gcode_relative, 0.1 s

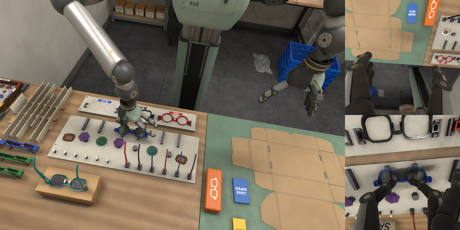R 495 -232 42, 0 0 -100, 1 100 0, 29, tips 0 -24 145, 23 103 129, 0 23 147, -23 100 131. L 486 291 327, 0 0 -100, 0 -100 0, 126, tips 0 76 145, 23 -74 147, 0 -74 147, -23 -74 147. Base. Camera 991 -34 815, -61 -4 -79, -16 98 8

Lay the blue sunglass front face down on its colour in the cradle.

T1 G91 G1 X0.3 Y-0.3 Z-4.3 A0.0 B0.0 C0.0 S29.5
